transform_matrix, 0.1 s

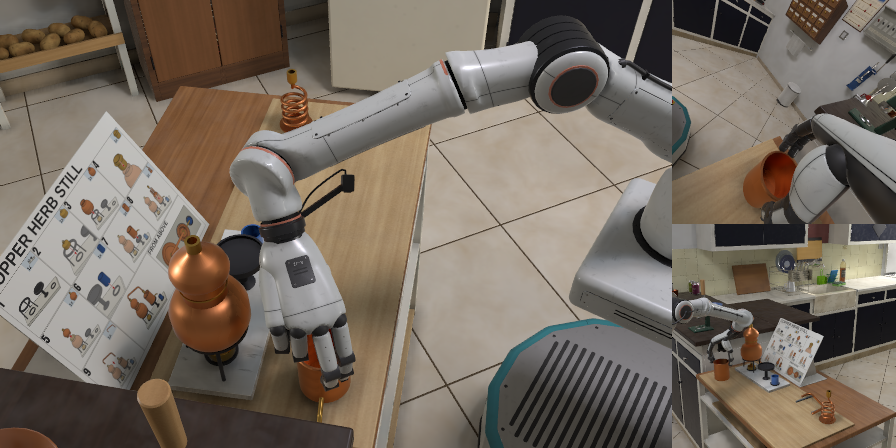R 452 523 875, -1 0 -100, -81 59 0, 91, tips 21 9 177, 34 122 178, 9 122 178, -14 57 94, -30 56 85. Camera 59 1012 1788, 41 -56 -72, -82 -56 -3
matrix: -0.589 -0.808 -0.007 0.452 -0.808 0.589 -0.003 0.523 0.006 0.004 -1.000 0.875; gripper: 0.091; thumb: 0.021 0.009 0.177; index: 0.034 0.122 0.178; middle: 0.009 0.122 0.178; ring: -0.014 0.057 0.094; little: -0.030 0.056 0.085

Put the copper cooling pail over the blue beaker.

matrix: -0.588 -0.809 -0.005 0.452 -0.809 0.588 -0.001 0.524 0.004 0.004 -1.000 0.868; gripper: 0.084; thumb: 0.021 0.013 0.177; index: 0.034 0.117 0.178; middle: 0.009 0.117 0.178; ring: -0.014 0.057 0.093
